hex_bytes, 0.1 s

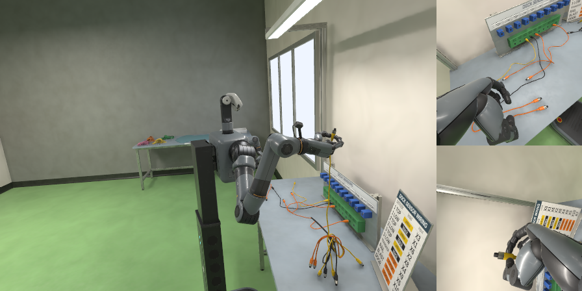R 428 231 1035, 71 -26 65, 66 55 -51, 0, tips 16 33 107, 25 55 109, 6 45 63, -14 43 56. L 270 646 1982, -35 90 -26, -94 -32 15, 12, tips 17 -26 107, 26 -66 109, 6 -44 75, -13 -41 67. Base. Camera 849, -2 22 98, 100 9 0

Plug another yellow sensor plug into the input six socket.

89179C82F8308037F5FFF800800800800800800800800800800800800800800800800800800DD7800800800800800800800800800800800800800800800
